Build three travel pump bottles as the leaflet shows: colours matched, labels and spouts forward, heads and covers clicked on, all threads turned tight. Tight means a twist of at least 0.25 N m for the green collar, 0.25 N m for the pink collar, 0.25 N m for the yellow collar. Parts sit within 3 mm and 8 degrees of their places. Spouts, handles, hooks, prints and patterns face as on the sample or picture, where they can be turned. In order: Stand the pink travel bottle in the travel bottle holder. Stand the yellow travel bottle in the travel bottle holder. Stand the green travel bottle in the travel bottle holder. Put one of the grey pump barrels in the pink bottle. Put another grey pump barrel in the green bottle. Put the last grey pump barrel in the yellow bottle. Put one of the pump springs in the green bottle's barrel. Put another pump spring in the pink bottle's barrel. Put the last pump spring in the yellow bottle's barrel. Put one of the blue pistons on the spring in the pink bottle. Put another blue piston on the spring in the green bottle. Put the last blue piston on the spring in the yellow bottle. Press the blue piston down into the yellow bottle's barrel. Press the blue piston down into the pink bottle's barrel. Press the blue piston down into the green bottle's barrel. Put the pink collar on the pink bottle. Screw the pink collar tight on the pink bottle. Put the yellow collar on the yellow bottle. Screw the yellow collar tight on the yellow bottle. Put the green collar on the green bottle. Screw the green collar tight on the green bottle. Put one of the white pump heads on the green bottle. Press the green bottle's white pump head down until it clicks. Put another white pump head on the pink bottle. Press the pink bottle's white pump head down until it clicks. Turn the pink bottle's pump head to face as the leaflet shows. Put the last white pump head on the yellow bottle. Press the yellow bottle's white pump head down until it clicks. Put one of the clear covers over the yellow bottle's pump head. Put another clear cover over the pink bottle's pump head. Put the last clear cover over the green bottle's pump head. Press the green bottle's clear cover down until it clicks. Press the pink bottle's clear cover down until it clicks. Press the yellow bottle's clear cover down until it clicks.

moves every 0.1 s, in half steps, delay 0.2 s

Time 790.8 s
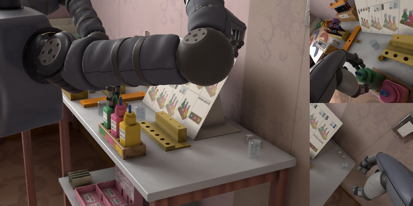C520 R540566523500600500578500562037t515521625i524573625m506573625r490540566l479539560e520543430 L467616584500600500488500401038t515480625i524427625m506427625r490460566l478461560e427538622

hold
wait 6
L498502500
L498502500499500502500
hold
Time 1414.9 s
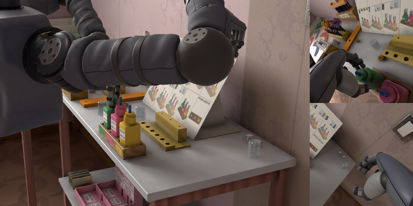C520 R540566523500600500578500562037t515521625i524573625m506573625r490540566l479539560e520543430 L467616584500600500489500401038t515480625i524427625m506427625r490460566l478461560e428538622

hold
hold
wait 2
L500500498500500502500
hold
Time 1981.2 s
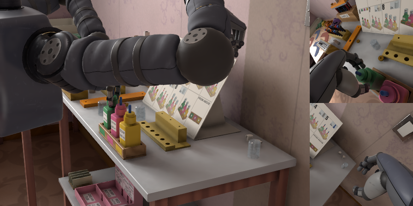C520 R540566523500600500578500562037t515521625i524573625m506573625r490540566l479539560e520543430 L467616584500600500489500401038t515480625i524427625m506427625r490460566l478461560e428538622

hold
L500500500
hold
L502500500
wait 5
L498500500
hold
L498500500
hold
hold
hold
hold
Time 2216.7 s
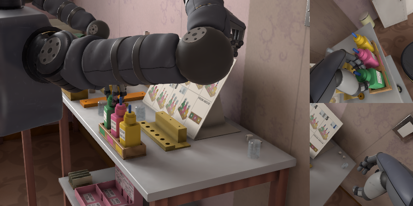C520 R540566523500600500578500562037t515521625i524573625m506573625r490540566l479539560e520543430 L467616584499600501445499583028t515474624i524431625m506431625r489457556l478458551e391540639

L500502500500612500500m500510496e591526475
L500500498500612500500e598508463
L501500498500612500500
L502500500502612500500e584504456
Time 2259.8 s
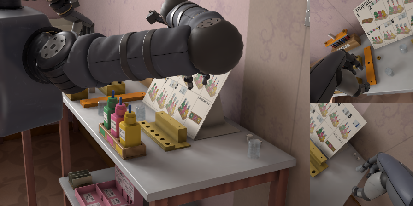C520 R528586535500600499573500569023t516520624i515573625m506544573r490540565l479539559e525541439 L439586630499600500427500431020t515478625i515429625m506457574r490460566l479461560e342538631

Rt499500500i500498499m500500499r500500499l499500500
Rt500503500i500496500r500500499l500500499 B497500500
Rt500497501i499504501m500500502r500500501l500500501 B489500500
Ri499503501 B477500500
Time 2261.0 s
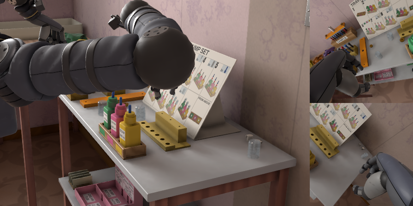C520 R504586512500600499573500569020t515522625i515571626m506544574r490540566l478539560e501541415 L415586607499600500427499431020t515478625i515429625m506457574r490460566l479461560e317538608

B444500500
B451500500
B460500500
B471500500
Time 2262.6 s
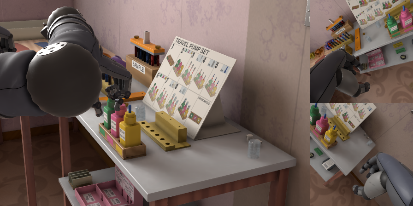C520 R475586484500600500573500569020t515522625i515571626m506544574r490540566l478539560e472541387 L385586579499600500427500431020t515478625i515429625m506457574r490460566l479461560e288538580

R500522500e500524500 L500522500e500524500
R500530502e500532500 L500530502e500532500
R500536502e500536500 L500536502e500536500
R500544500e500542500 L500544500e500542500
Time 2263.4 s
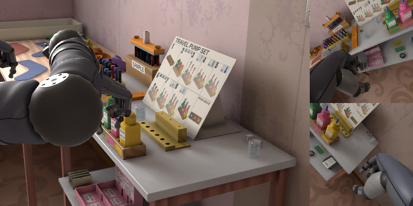C520 R474599484500600500573500569020t515522625i515571626m506544574r490540566l478539560e472553387 L385598579499600500427500431020t515478625i515429625m506457574r490460566l479461560e288549580

R500542500e500544500 L498542500e500544500
R500542500e500542500 L498542500e500544500
R500542500e500542500 L500542500e500542500
R500540500e500542500 L500540500e500540500
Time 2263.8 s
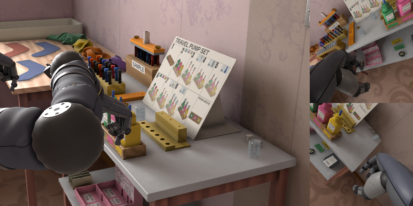C520 R475609484500600500573500569020t515522625i515571626m506544574r490540566l478539560e472562387 L385608578499600500427500431020t515478625i515429625m506457574r490460566l479461560e288559580

R500538498e500540500 L500538500e500540500
R500538498e500538500 L500538500e500538500
R498538500e500536500 L500538500e500538500
R498538500e500538500 L500538500e500538500
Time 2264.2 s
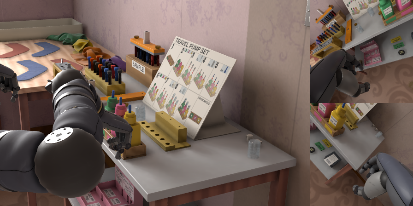C520 R475618484500600499573500569020t515522625i515571626m506544574r490540566l478539560e472571387 L385617579499600500427500431020t515478625i515429625m506457574r490460566l479461560e288568580

R500538500e500538500 L500538500e500538500
R500538500e500538500 L500538500e500538500
R500538500e500538500 L500538500e500538500
R500538500e500538500 L500536500e500538500
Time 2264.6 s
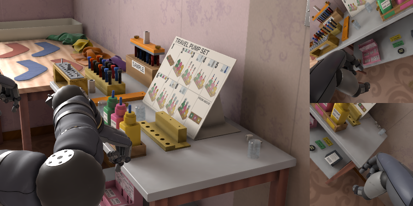C520 R474626484500600500573500569020t515522625i515571626m506544574r490540566l478539560e472580387 L385626579499600500427500431020t515478625i515429625m506457574r490460566l479461560e288577580

R500536500e500538500 L500536500e500538500
R500536500e500538500 L500536500e500538500
R500538500e500540500 L500540500e500538500
R500540500e500540500 L500540500e500540500
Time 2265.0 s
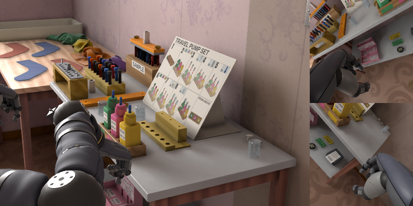C520 R474634484500600500573500569020t515522625i515571626m506544574r490540566l478539560e472588387 L385634579499600500427500431020t515478625i515429625m506457574r490460566l479461560e288585580

R500542500e500540500 L500540500e500542500
R500540500e500540500 L500540500e500540500
R500538500e500540500 L500538500e500538500
R500538500e500540500 L500538500e500538500
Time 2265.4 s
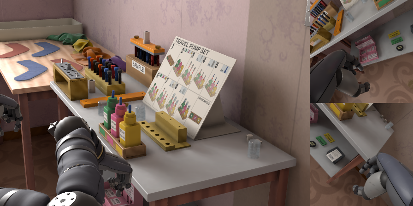C520 R475643484500600500573500569020t515522625i515571626m506544574r490540566l478539560e472596387 L385642579499600500427500431020t515478625i515429625m506457574r490460566l479461560e288594580

R500540500e500540500 L500540500e500540500
R500538500e500540500 L500540498e500540500
R500538500e500540500 L500540498e500540500
R500538500e500538500 L500536500e500540500
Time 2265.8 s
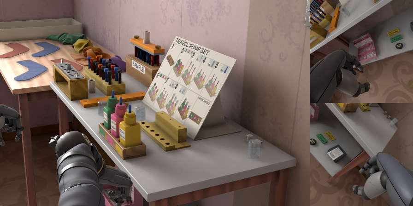C520 R475652484500600500573500569020t515522625i515571626m506544574r490540566l478539560e472605388 L385651579499600500427500431020t515478625i515429625m506457574r490460566l479461560e288602580

R500532500e498536500 L500530500e500538498
R500522500e498530500 L500522500e500530498
R500514498e500520500 L500514500e500518498
hold
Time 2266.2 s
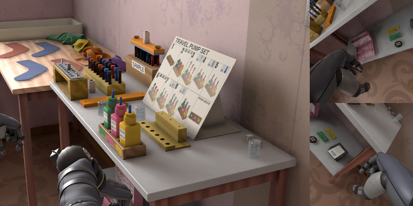C520 R475660484500600500573500569020t515522625i515571626m506544574r490540566l478539560e472613388 L385659579499600500427500431020t515478625i515429625m506457574r490460566l479461560e288611580

hold
hold
hold
hold
L500502500
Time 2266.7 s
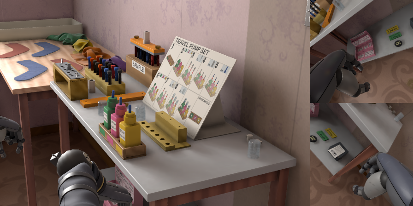C520 R474661484500600499573500569020t515522625i515571626m506544574r490540566l478539560e472616387 L385661579499600500427500431020t515478625i515429625m506457574r490460566l479461560e288613580

L500504500500502502500
L500510498501506504500
L501518498501510506500
L501524498500512508500e512510507
L503530495501516512500e515510511
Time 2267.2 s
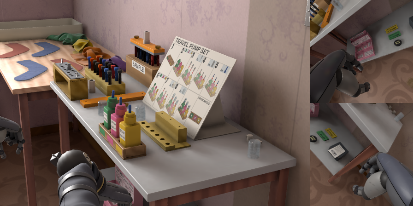C520 R474661484500600500573500569020t515522625i515571626m506544574r490540566l478539560e472616387 L385662578498600500426499433020t515478625i515429625m506457574r490460566l479461560e288613580

L503538495501520514500e515508511
L502544493502524516500e519512512
L501550489500528516500e522520513
L503556487500534516500e524518513
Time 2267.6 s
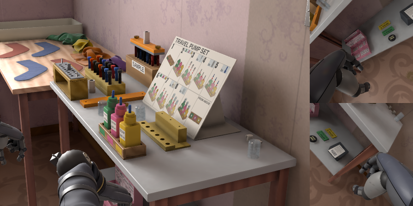C520 R474661484500600500573500569020t515522625i515571626m506544574r490540566l478539560e472616387 L385668578490599502419493442020t515478625i515429625m506457574r490460566l479461560e291614582

L502562485501536518500e524520515
L499568482499538519500e531532515
L499572478497542519500e527536516
L498576476496546517500e526536514
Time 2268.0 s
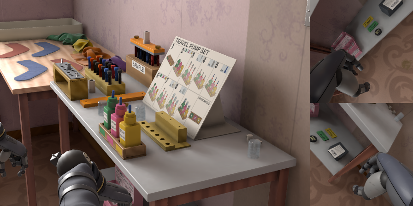C520 R474661484500600500573500569020t515522625i515571626m506544574r490540566l478539560e472616387 L385680575477597506409481463020t515478625i515429625m506457574r490460566l479461560e297618585

L497580470496548516500e526544512
L493584465493548514500e523550511
L490586461493550512500e523554509
Re500496500 L489586455492552510500e524558506
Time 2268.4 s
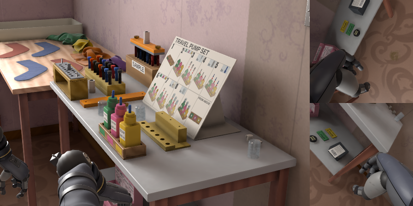C520 R474661484500600500573500569020t515522625i515571626m506544574r490540566l478539560e471616387 L385696570467594513405468495020t515478625i515429625m506457574r490460566l479461560e303627588

L487588450490552509500e523562502
L484586446487550507500e516562500
L481584441486550503500e511570493
L480582437486550501500e504572491
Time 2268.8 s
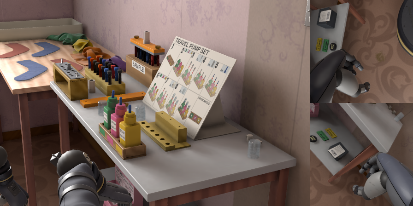C520 R475661484500600500573500569020t515522625i515571626m506544574r490540566l478539560e471616387 L382717559466592521416460537020t515478625i515429625m506457574r490460566l479461560e309642590

L477578434484548500500e503568487
L474574430483546496500e500564484
L472570429482542494500e495564479
L472564429484538494500e490564476
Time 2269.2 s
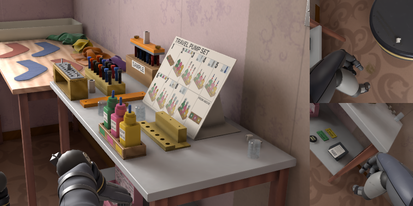C520 R474661484500600500573500569020t515522625i515571626m506544574r490540566l478539560e471616387 L378733547472593522433464565020t515478625i515429625m506457574r490460566l479461560e310654588

L472558429483536492500e489560474
L472552431483534490500e487554472
L473546433483530490500e484550471
L473540435485526489500e484546469
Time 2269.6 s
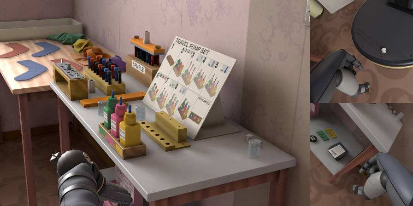C520 R474661484500600500573500569020t515522625i515571626m506544574r490540566l478539560e471616387 L372749530484597516457478588020t515478625i515429625m506457574r490460566l479461560e308671581

L474534438487524491500e482540471
L478528446487520491500e485536473
L480524452490516492500e483530475
L481518457490514492500e484524479
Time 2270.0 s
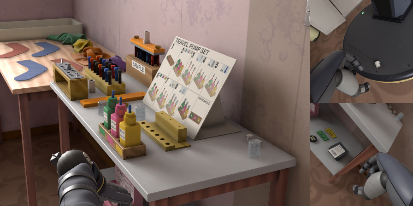C520 R474661484500600500573500569020t515522625i515571626m506544574r490540566l478539560e471616387 L367756517492599509473489596020t515478625i515429625m506457574r490460566l479461560e306678576

L483514465492512494500e487518483
L487512472495508495500e490514486
L493508481495504497500e493510489
L495504489498502499500
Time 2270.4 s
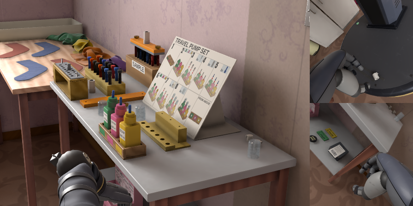C520 R474661484500600500573500569020t515522625i515571626m506544574r490540566l478539560e471616387 L363761507498600502483498599020t515478625i515429625m506457574r490460566l479461560e303683572

hold
hold
hold
L502518500500498500500
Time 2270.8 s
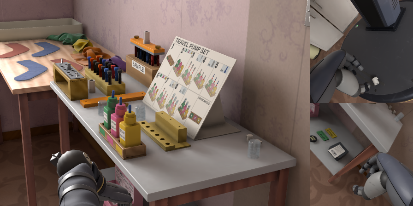C520 R475661484500600500573500569020t515522625i515571626m506544574r490540566l478539560e471616387 L362762504500600500485500599020t515478625i515429625m506457574r490460566l479461560e302685570

L504536499500496500500
L504544499500494498500
L506546499500492498500
L506550499500492500500
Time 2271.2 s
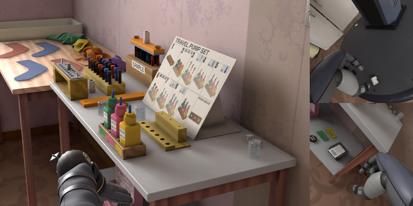C520 R474661484500600500573500569020t515522625i515571626m506544574r490540566l478539560e471616387 L363767504500600500483500599020t515478625i515429625m506457574r490460566l479461560e302687568

L506548499500494500500
L504544499500494500500
L502538500
L502526500
